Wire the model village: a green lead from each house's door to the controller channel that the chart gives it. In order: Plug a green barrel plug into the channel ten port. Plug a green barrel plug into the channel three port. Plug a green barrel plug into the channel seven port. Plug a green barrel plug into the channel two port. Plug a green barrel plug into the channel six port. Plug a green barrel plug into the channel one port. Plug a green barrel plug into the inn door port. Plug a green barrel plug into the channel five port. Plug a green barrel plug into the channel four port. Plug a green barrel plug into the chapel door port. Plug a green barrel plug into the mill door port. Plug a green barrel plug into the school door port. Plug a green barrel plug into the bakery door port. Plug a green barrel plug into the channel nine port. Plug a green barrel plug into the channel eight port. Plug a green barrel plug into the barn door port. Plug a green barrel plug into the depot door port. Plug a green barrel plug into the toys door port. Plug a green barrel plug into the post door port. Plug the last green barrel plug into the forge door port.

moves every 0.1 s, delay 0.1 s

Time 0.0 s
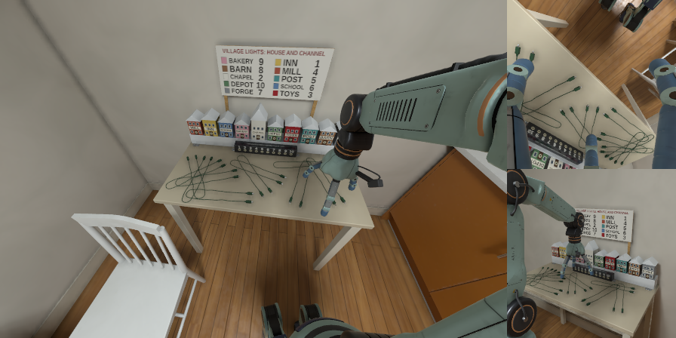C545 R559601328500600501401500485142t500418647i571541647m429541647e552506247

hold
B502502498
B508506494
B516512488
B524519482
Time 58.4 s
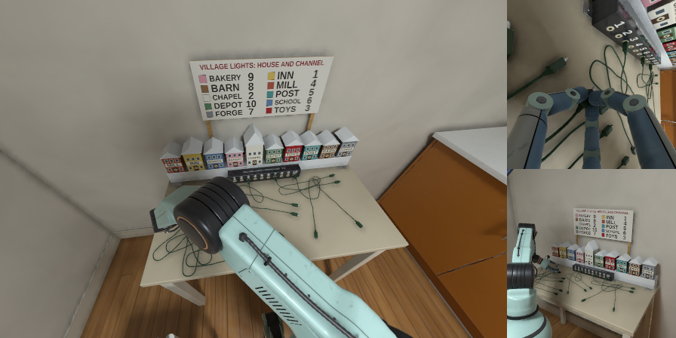C545 R463660354554557562583452471006t500486646i506503642m489507646e485564286

R502487501502499501500t500509496i495497497m509490494
R506483502504494498500t500509496i495497497
R512482504506487496500
R517484507507481495500
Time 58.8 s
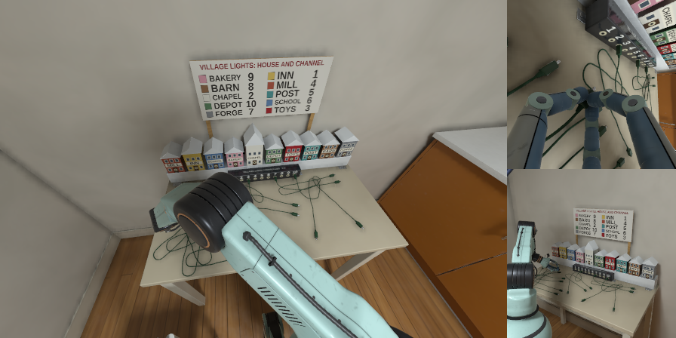C545 R465654355551553568584452475003t500487645i502501640m489507646e488556285

R521489509507478495500t500511495i496498498m512488492
R525494512506476497500t500514493i493496496m514486490
R528499515503475499500t500515492i492495494m516486488
R530504519500476500500
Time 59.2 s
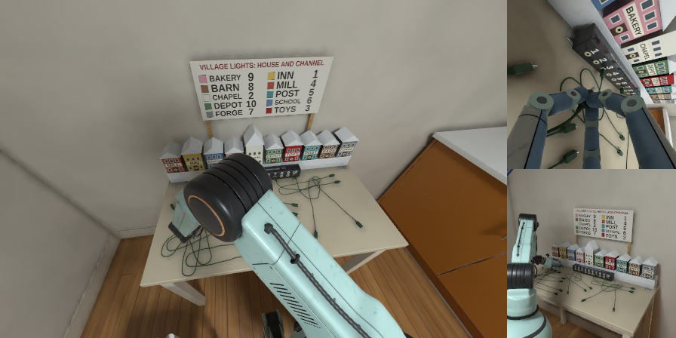C545 R474650361526544586586449499002t500487645i501501640m489507646e498546287

R529509522498478502500t500516491i492495493m517485487
R526516525497481504500t500518490i490494492m519484485
R522521527496484505500t500520488i488493490m522482482
R515523525496490504500t500521487i487492489m523481481
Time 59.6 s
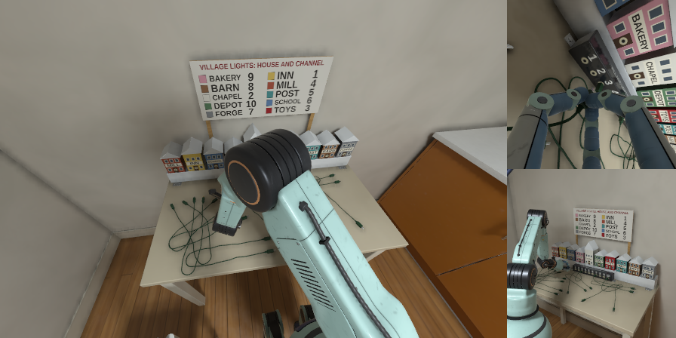C545 R485655371497547588584453528001t500487645i501500640m489507646e512545297

R509521522498495502500
R503515516
R500510510
R500505505t500517490i490494492m519483485
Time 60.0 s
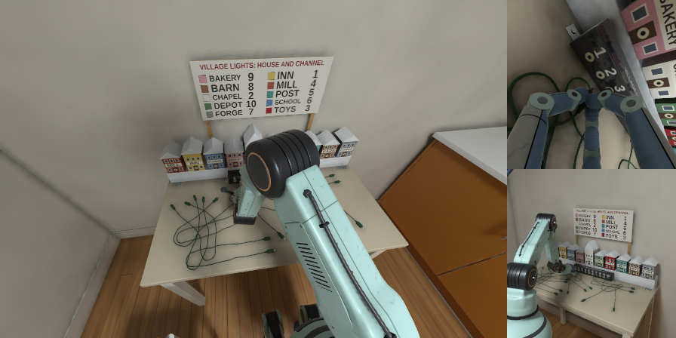C545 R488663379490549586583456535001t500488645i500500640m490507646e514551303

Rt500514493i494496496m515485489
hold
Rt500514492
R500500502
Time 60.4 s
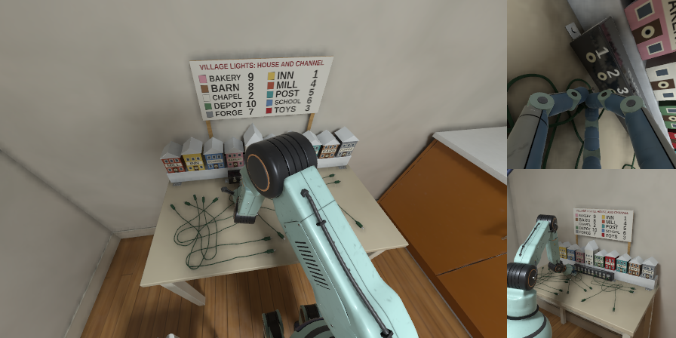C545 R488664380490549587583456535001t500487646i501500640m489507646e514551304

R499499509501499500500
R499499515
R499499514501499501500
R499499510
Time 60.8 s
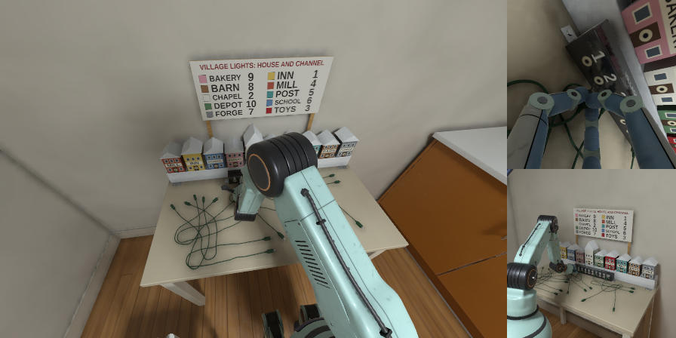C545 R488663384489548587583456535001t500487645i501500640m489507646e515552305

R499500508
R499500508
R499500508i492496495m520488487
R499500507
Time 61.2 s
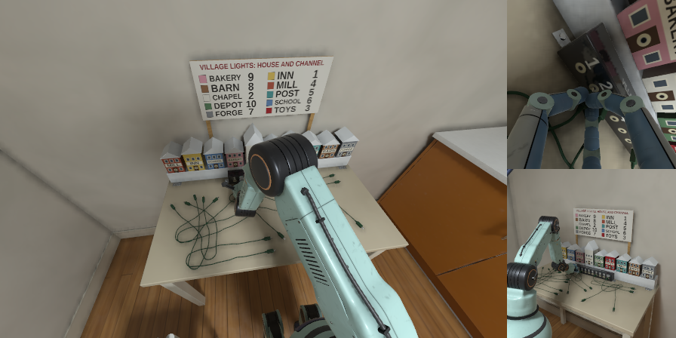C545 R487663388488548587583456535001t500487645i500500640m489507646e516553306

R499500508t500516492i491495494m521487486
R499501510t500518490i489494491m523486483
R498501510t500520488i487492489m526484480
R498502510501500500500t500521487i486492488m527483479
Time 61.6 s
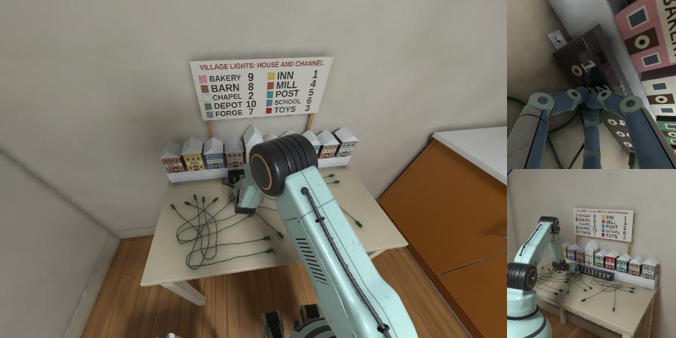C545 R487663390488548587583456535001t500488645i500500639m490507646e516554307

Ri486492489
hold
hold
hold
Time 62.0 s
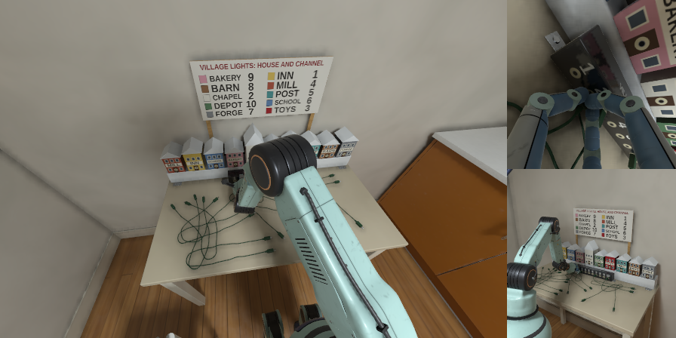C545 R487663391489548587583456534001t500488645i500500639m490507645e516554307

hold
R499501504t500514493i491495493m518489488
R499500501t500503499i498499499m505497498
R499500500t500498500i501501500m499500500
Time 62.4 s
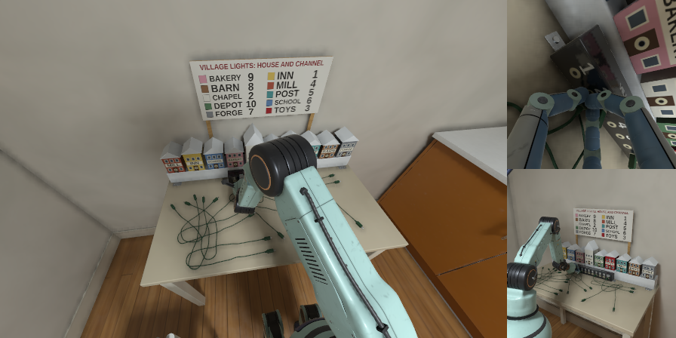C545 R487663390489548587583456535001t500487646i500500639m490508646e516554307

R499499500t500497500i503502500m497501500
R499499500t500496499i504502500m496502499
R499499499
R500495494t500499500
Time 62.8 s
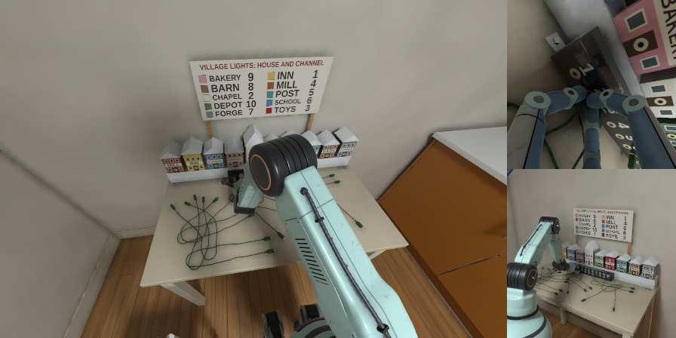C545 R486663390488547587583456535008t500483645i503502639m486509645e516554306

R501489487499499499500m499501500
R499480477499501499500i505503502
R496475468500504500500t500499501i509505505m498500501
R489473458503511499500t500498501i510506506
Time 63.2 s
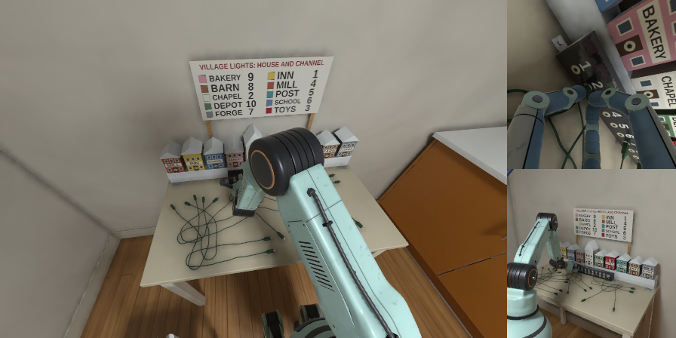C545 R486655380490548587583456533013t500483646i507504641m485510645e515545300

R484473453505518498500t500498501i508505505m498500501
R479479452505524498500i506503503
R478487456505528498500t500499500i504502501
R478494462503531498500t500499500
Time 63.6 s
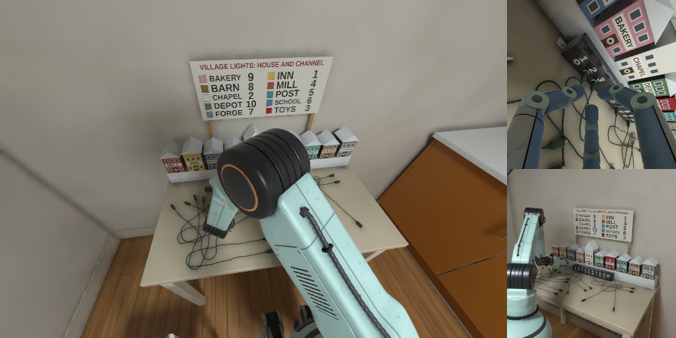C545 R479646361520541589588453502022t500481646i516509646m483510646e501542286

R479500468500533500500
R482505474497533502500
R485508479494531504500
R487511484492530506500
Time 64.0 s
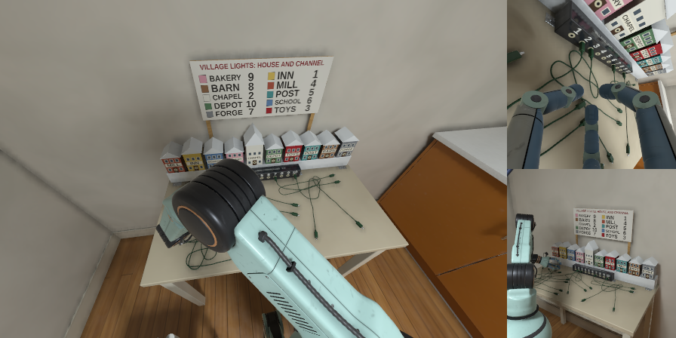C545 R473647348557545568581454463023t500480646i517510646m483510646e489552282

R490515488492527506500
R494519492492522505500
R498521496493516504500
R501519498495509502500
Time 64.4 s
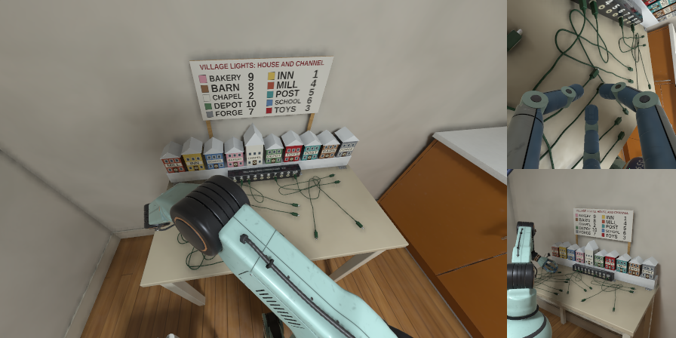C545 R470655343572557540568454443023t500480646i517510646m483510646e484564286

R502516500497504500500
R501509501499501499500
hold
hold
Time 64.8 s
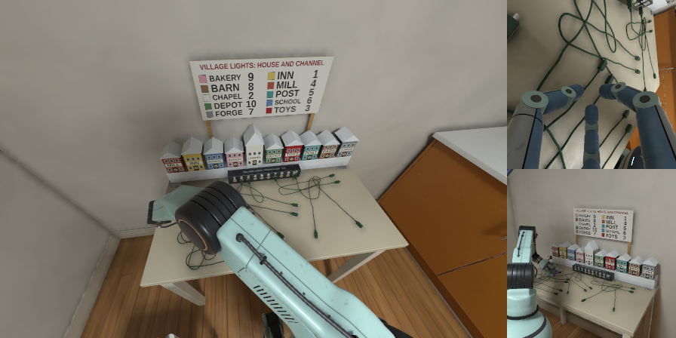C545 R471659343574557536566452442023t500480646i517510646m483510646e483569287

hold
R501493501501501501500
R503486503501503501500
R510482509501509501500
R516483515501516502500
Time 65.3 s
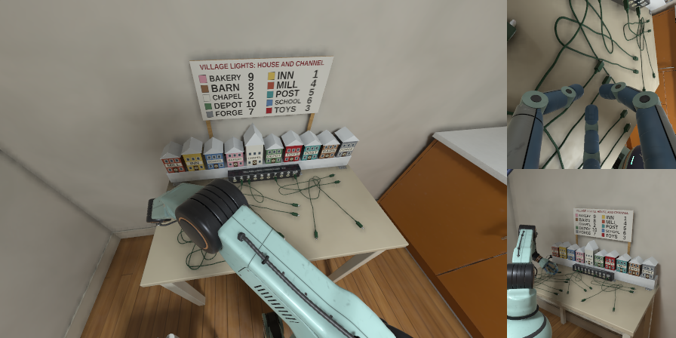C545 R472655344574558534564453439023t500480646i517510646m483510646e486566289

R518498516500517501500
R518514513499515499500
R513519508499509498500
R506515504499504498500
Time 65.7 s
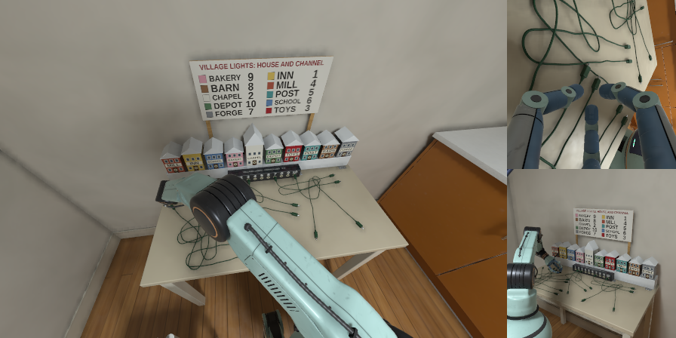C545 R480656350580558516548454426023t500480646i517510646m483510646e488574295

R502508501
R501503500
hold
hold
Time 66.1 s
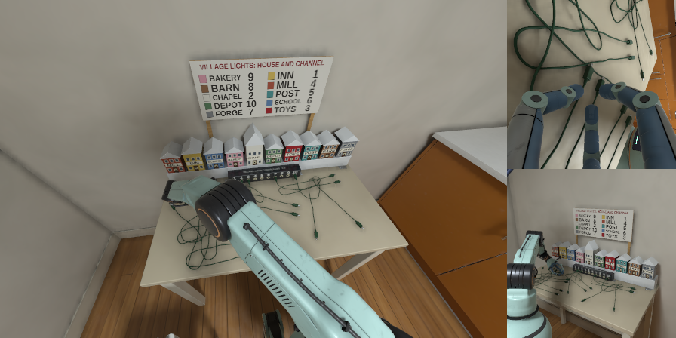C545 R481659350581557514546453425023t500480646i517510646m483510646e488577296

R510496503
R521492506
R525493508
R523498507
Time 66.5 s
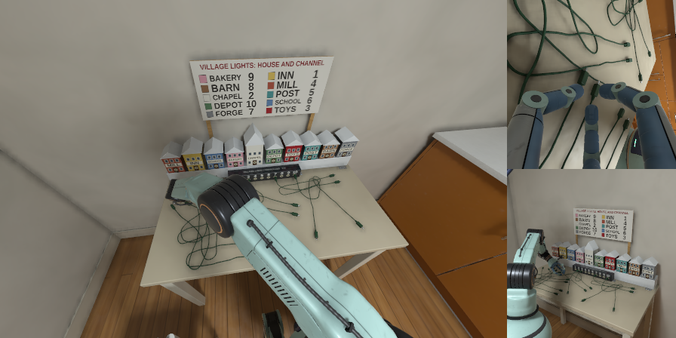C545 R486657352581557514546453425023t500480646i517510646m483510646e492571298

R519505506
R514511504
R509515503
R505516502
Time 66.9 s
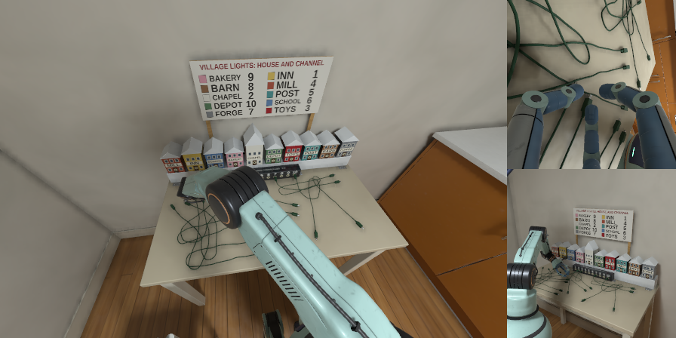C545 R494660354581557514546453425023t500480646i517510646m483510646e494571300

R502515500
R500513500499499500500
R500510500
R500507500
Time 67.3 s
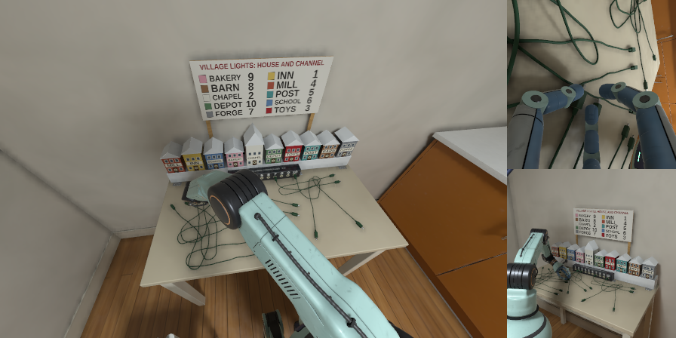C545 R495666354581557514547452426023t500480646i517510646m483510646e494575301

R500504500
hold
Rt500497501
hold
Rt500502501i496498500m504498500
R500502499
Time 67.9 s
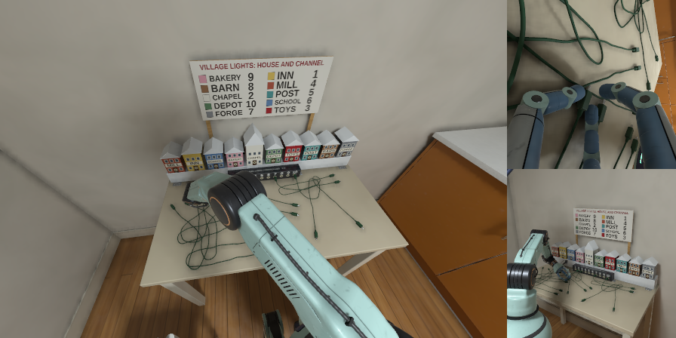C545 R495667355581557514547452426022t500482646i517510646m483510646e493575301

Rt500503501m504497500
Rt500499500i499500500m501499499
Rt500508496i489494494m512493493
R501501500t500516491i479488487m521487486
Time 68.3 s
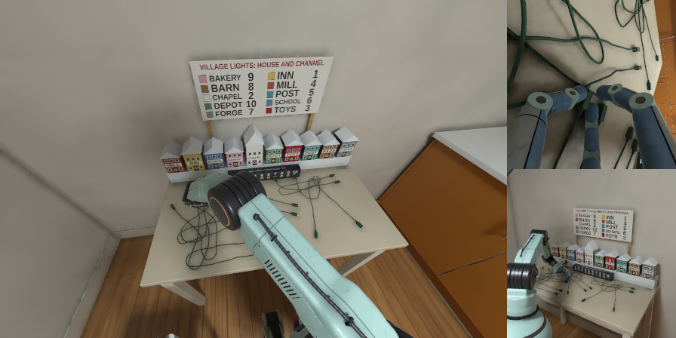C545 R495668354581557514547452426015t500485646i513508646m487508646e493575301

Rt500517491i480488487m521487486
Rt500510495i494497497m511490493
Rt500510495m511490493
hold
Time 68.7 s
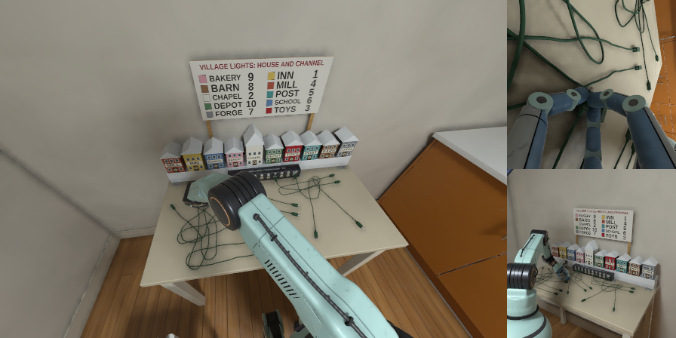C545 R495668354581557514547452426002t500487645i503502640m492508644e493576301

hold
Rt500509496i497498498m511490493
R499500499i498498499m510491494
R496499497i498499499
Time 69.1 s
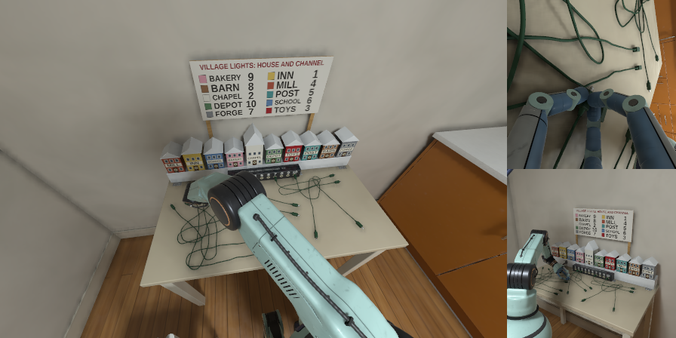C545 R495668354581557514547452426003t500487645i503502641m492508645e493576301

R492497494t500509496m509491494
R489493492t500508497i499499500m508491495
R487489491t500507497i499500500m507492495
R490486493i500500501m506492496
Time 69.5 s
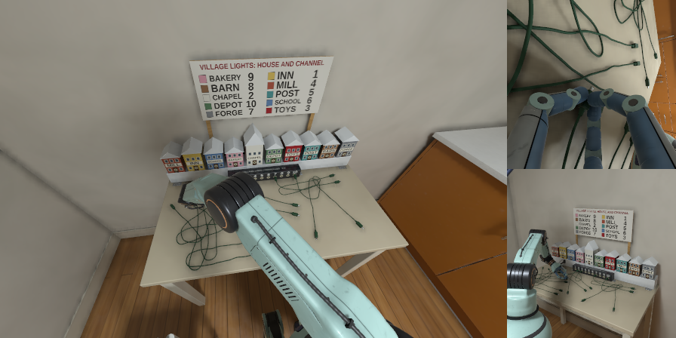C545 R490665351581557514547452426003t500487646i503502641m492509645e491574299

R493486495t500506497i502501501m505493497
R496491498t500505498m504494498
R499497499t500504498i503502501m503494498
Rt500502499i505503503m500496499
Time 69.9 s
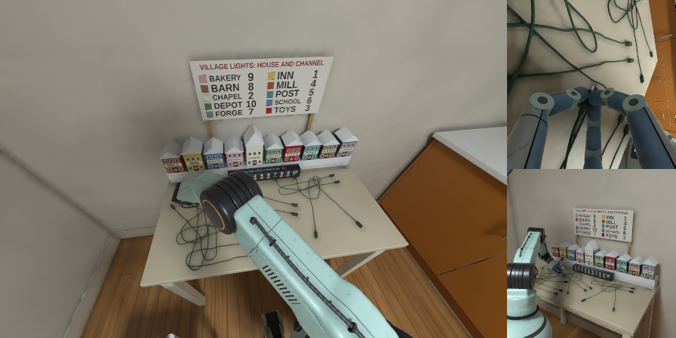C545 R488661350581557514547452426005t500486646i505502642m492509646e491572298

R500500500
R500499500t500504498i501501501m502495498
R501493500501500500500t500507496i495498497m507493495
R502486501502499500500t500510495i492496495m511491493
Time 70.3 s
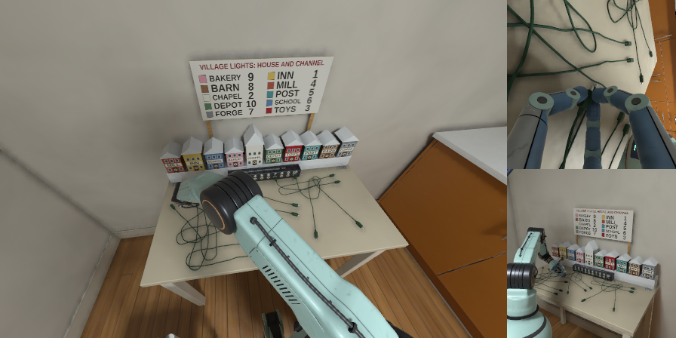C545 R489660350581557514547452426007t500486646i507504644m491509645e491571297

R505482502504493497500
R509481503506487493500
R511484504507481491500t500511495i494497497m512489492
R513488504507476489500t500514493i491495494m514487489
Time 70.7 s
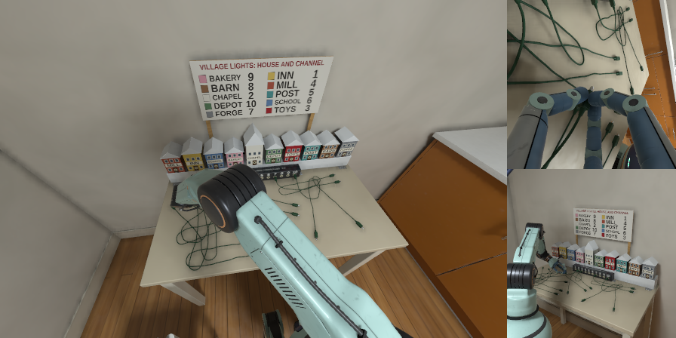C545 R492652352581549533556454431003t500487646i503502641m493509645e493562294

R515491505506474488500t500516491i489494492m517486487
R516493506504473489500
R518494508502473491500t500515492i492495494m515486488
R520495509501472493500
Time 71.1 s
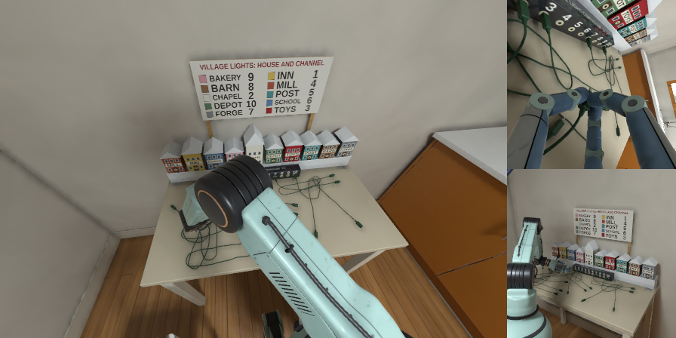C545 R499648356567533567572447454000t500489645i501500640m496509644e496553291

R523497511499472495500i493496495m512486490
R525499513497472498500t500514492i489495492m514486488
R527501517496473502500t500500502i506504506m496496503
R528503519494474504500t500500502
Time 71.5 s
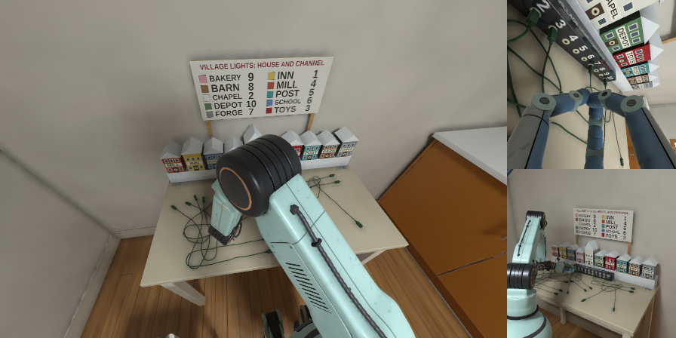C545 R509648363535534587582444489000t500490645i501500641m496509644e509543294

R528507522493476505500t500502501i505503506m498495502
R527511524493479507500t500505500i501501504m503495500
R524515526493482506500t500505500i498499501
R515511518496489504500t500505500i497498500m504497500
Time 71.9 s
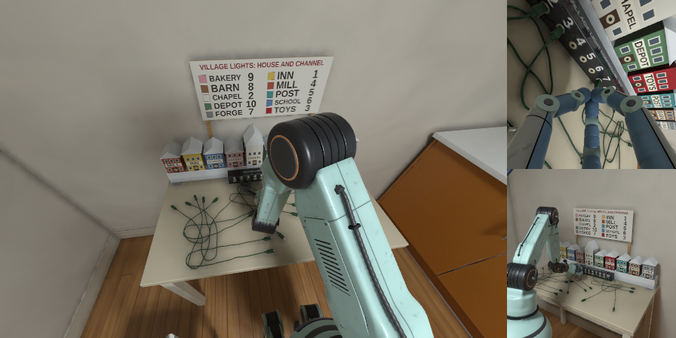C545 R519653372503545589585452522000t500491647i507504647m493504647e528539301

Rt500505498i494497497m506496497
R499500502500499500500t500506497i493496496m507496496
Rm507496496
hold
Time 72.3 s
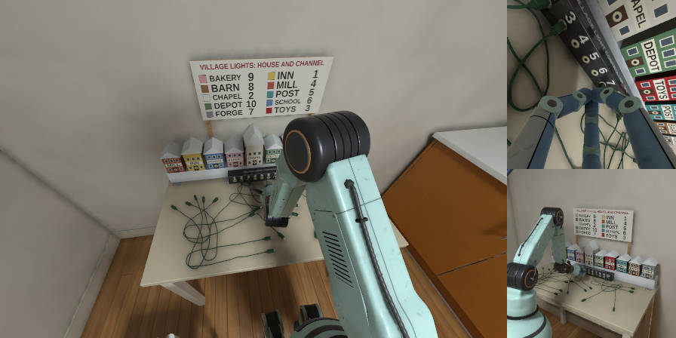C545 R520654374499546589585453526000t500493647i506503647m494504648e530540303

R500500500
R499495498t500503498i496498497m504497497
R497489496501501500500t500496499i503502499m497501499
R491484490502505500500t500489499i509506499m491505499
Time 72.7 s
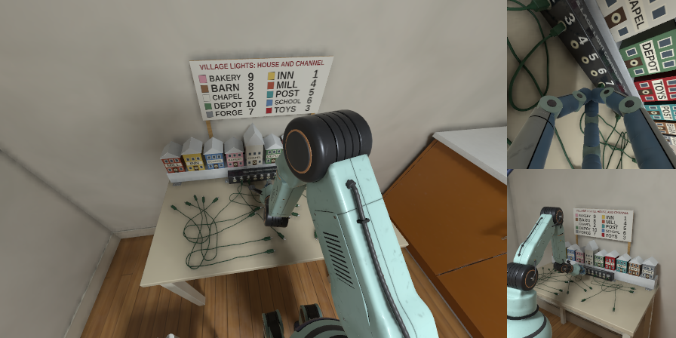C545 R519652373499546589585453525000t500491647i507504647m493504647e530538301

R483483481502511499500t500489500i511506500m490506500
R475486472501516498500
R470491466500520498500m495503500
R468497463499524499500
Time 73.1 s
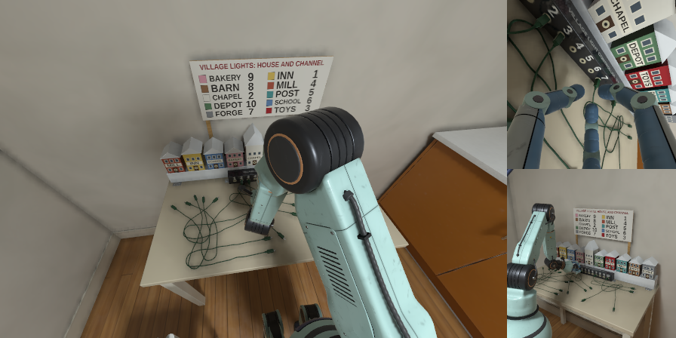C545 R510645362519544588587451505022t500481647i517509647m484510647e518534291

R467503462496527500500
R470510466494529502500
R474515471493529504500
R481520479493525505500
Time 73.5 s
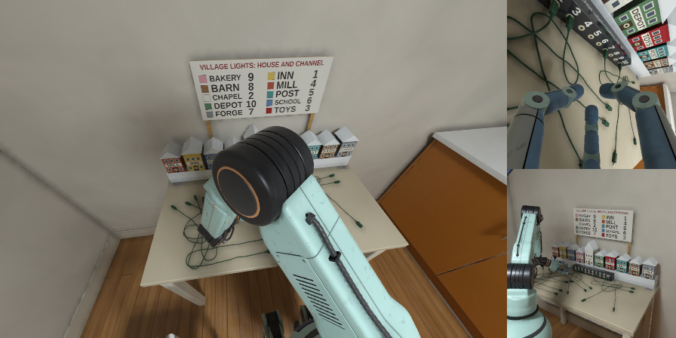C545 R499649347551551569584453473024t500481647i518510647m482510647e502540285

R489522487493520504500
R494522493495514502500
R499518498497506500500
R501511500498502499500
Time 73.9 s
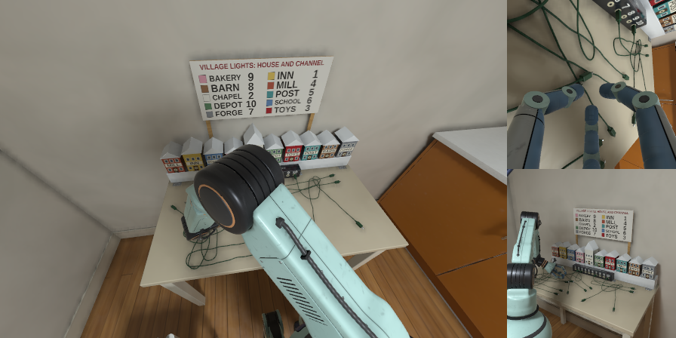C545 R496658343562557554578453459024t500481647i518510647m482510647e497548287

R501505500
hold
hold
R507495508
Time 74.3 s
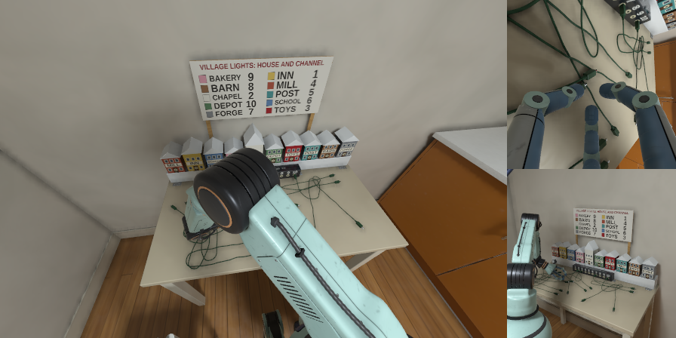C545 R497659343563557553578452459024t500481647i518510647m482510647e496549288

R514492516500499500500
R517494518
R516498516500499500500
R512505513
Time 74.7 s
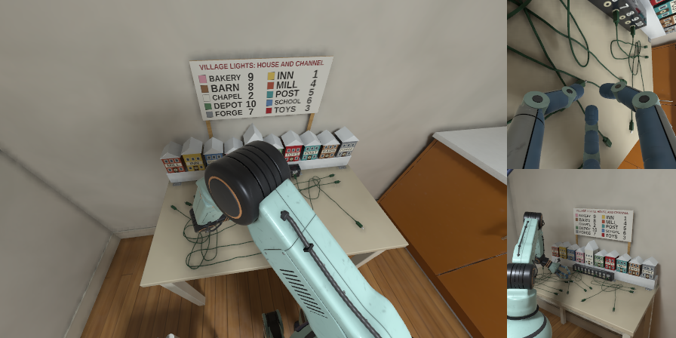C545 R503657350562557553578452460024t500481647i518510647m482510647e501547291

R509512510500499501500
R506516507
R503516503500499500500
R501514501
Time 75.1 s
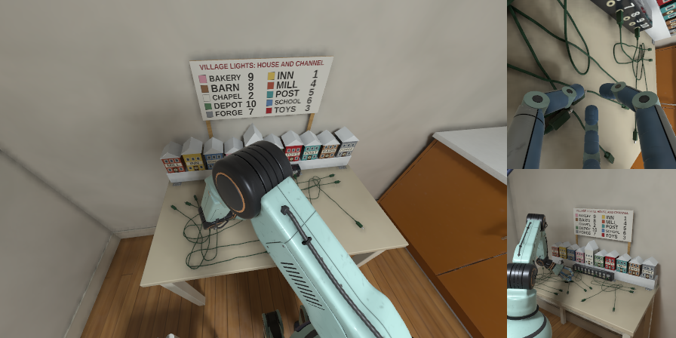C545 R506663353561558554579453461024t500481647i518510647m482510647e501551294

R500512500
R500509500
R500507500
R500504500
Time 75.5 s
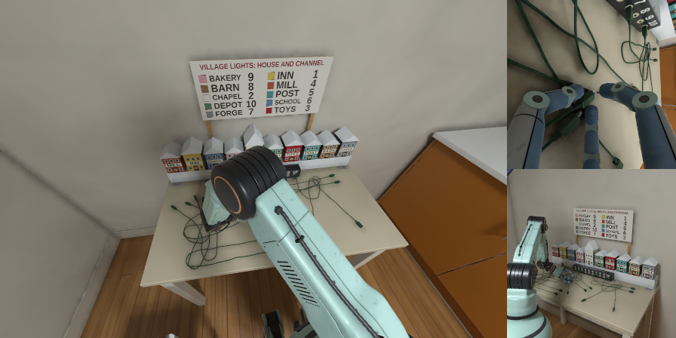C545 R506667353561558554579453461023t500482647i518510647m482510647e500554296

Rt500498500
hold
Rt500496501
Rt500502501i495498500m504498500
R500502499t500503501
